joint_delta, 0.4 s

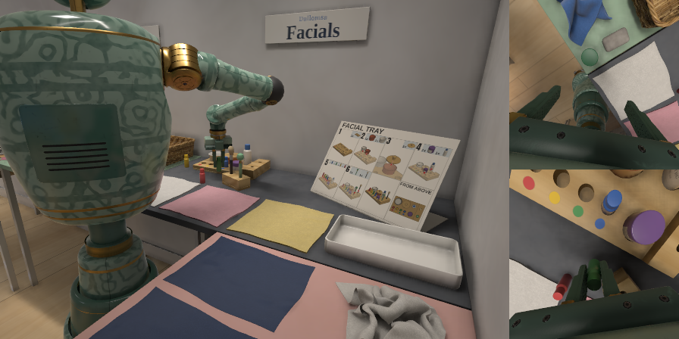R joints 56 73 -79 111 90 -80 65, 379 -384 66, 4 -1 -100, -2 -100 0, 22. L joints 96 25 -94 122 121 -104 130, 344 59 227, 0 0 -100, 0 -100 0, 110. Torso joints 375. Base. Camera -855 -193 448, 91 -26 -31, -27 -96 1

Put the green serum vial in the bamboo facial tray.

R548480522490564425510494 B500500500
